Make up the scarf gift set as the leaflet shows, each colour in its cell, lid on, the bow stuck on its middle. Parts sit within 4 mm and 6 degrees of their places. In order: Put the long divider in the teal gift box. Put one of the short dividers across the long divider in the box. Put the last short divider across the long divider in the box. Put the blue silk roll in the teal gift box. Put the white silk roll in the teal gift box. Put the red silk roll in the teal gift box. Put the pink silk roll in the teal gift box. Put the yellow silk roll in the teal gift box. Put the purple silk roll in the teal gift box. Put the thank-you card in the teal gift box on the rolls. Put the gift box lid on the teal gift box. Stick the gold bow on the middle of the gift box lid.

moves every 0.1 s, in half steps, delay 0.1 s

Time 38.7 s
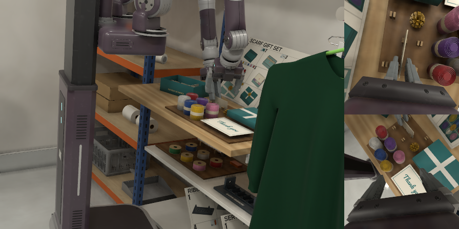C518 R550610673495587550600500509094e533495653 L554637736520593469416500446021e521517757

hold
hold
L497500501500500500478
hold
hold
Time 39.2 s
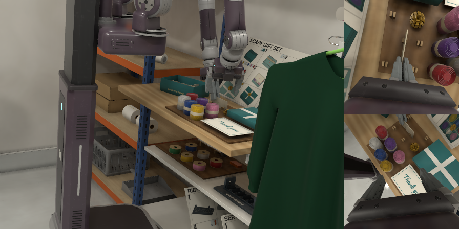C518 R550610673495587550600500509094e533495653 L554637736520593469416500446001e521517757

hold
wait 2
L496480502
L496460502
L497442501
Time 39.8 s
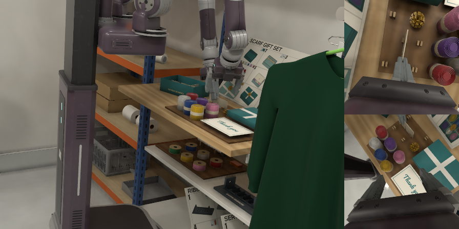C518 R550610673495587550600500509094e533495653 L554633736520593469416500446001e520514757

L496432502500502500500
L488430514499508502500
L479436527499516502500
L472460541499526502500
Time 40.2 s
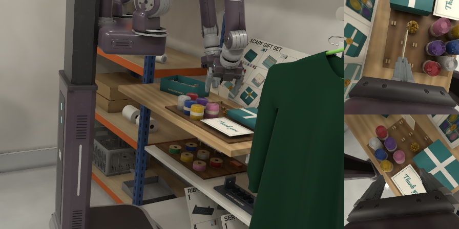C518 R550610673495587550600500509094e533495653 L553621738519593468414500449001e517501760

L465484551500534500500
L462498556500538500500
L461500558500540500500
L460500560502540501500
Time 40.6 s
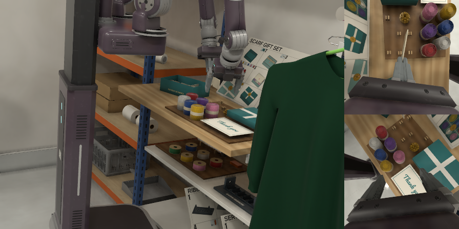C518 R550610673495587550600500509094e533495653 L547618748511593464404500471001e516499769

L459502561502538501500
L460502563500538500500
L461500561499540502500
L461500561502540501500
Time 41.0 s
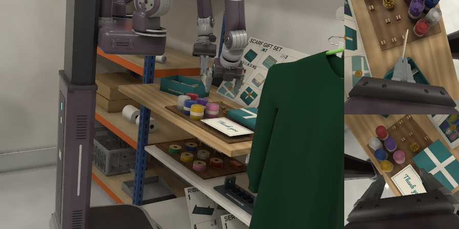C518 R550610673495587550600500509094e533495653 L539618760501592462400501499001e515499779

L460502563502540501500
L459502561502538501500
L460500563502538501500
L461500561500540500500
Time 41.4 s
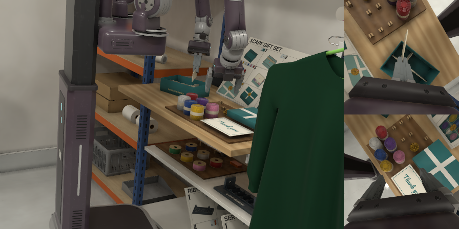C518 R550610673495587550600500509094e533495653 L531618773490593463404500526001e513499787

L461500561500540500500
L463504559502538501500
L467506553502536501500
L477512538502528501500
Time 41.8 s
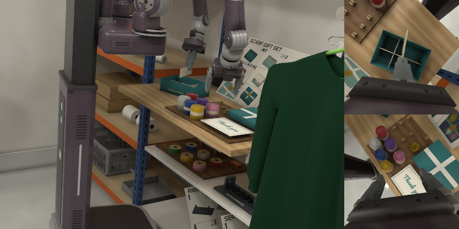C518 R550610673495587550600500509094e533495653 L524619785481592467414501552001e512501794

L487514520502520501500
L493514507502514501500
L496510502500508500500
hold
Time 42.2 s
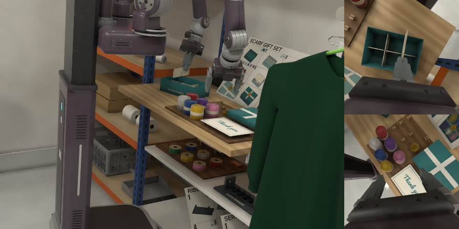C518 R550610673495587550600500509094e533495653 L522622789476592470422500563001e513504795

hold
hold
hold
hold
L497500501505502496500
